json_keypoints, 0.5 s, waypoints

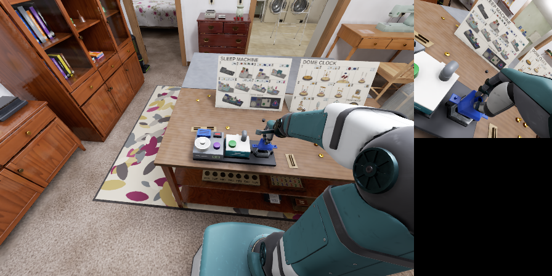R 500 -32 108, 0 0 -100, 99 -11 0, 9, tips 15 32 124, 24 56 126, 7 56 126. Base. Head 7 50. Camera 17 182 653, 64 8 -76, 12 -99 0
{"arm": {"points": [499.6, -32.2, 228.1, 485.6, -30.1, 108.1, 514.3, -33.3, 108.1], "thumb": [14.8, 32.4, 124.0], "index": [23.6, 56.0, 125.5], "middle": [6.5, 56.5, 125.6]}, "base": [0.0, 0.0, 0.000], "head": [0.118, 0.865]}

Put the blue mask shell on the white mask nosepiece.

{"arm": {"points": [494.7, -31.9, 218.0, 484.9, -30.1, 98.0, 504.8, -32.3, 98.0], "thumb": [17.8, 43.4, 121.0], "index": [21.9, 49.7, 123.3], "middle": [6.6, 50.5, 123.4]}, "head": [0.120, 0.865]}
